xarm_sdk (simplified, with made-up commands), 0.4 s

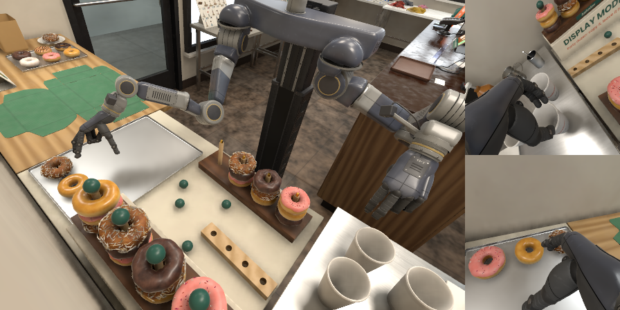R 670 -264 106, 30 40 -87, 79 -62 -1, 96, tips 15 -12 123, 24 104 125, 6 106 126, -10 40 66, -22 39 59. L 375 485 258, 0 0 -100, -100 0 0, 39, tips 15 -20 125, 24 -74 125, 6 -74 125, -10 -40 66, -21 -39 59. Base. Camera 868 415 689, -60 -42 -68, -64 76 9
right.set_servo_cartesian([670.0, -264.0, 105.9, -179.2, -30.0, 51.5])
right.set_gripper_position(850)
right.move_thumb(14.7, -12.4, 122.8)
right.move_index(24.1, 104.0, 124.9)
right.move_middle(6.2, 105.9, 125.6)
right.move_ring(-9.7, 40.4, 66.0)
right.move_little(-21.6, 39.4, 59.4)
left.set_servo_cartesian([375.3, 484.7, 257.9, -179.9, -0.2, -90.3])
left.set_gripper_position(349)
left.move_thumb(14.6, -19.8, 124.7)
left.move_index(24.1, -73.9, 125.2)
left.move_middle(6.4, -74.4, 125.2)
left.move_ring(-10.3, -40.1, 65.7)
left.move_little(-21.3, -39.4, 59.2)
base.move(0.0, 0.0, 0.0)

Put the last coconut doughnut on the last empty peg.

right.set_servo_cartesian([735.2, -340.5, 87.4, -179.8, -29.9, 51.8])
right.move_thumb(14.6, -11.7, 122.7)
right.move_index(24.2, 105.8, 124.7)
right.move_middle(6.1, 106.0, 125.6)
right.move_ring(-9.7, 40.4, 66.1)
right.move_little(-21.4, 39.5, 59.4)
left.set_servo_cartesian([375.2, 484.9, 257.7, -179.9, -0.2, -90.3])
left.set_gripper_position(350)
left.move_thumb(14.7, -19.9, 124.7)
left.move_index(24.1, -74.0, 125.2)
left.move_middle(6.3, -74.4, 125.1)
left.move_little(-21.7, -39.4, 58.5)
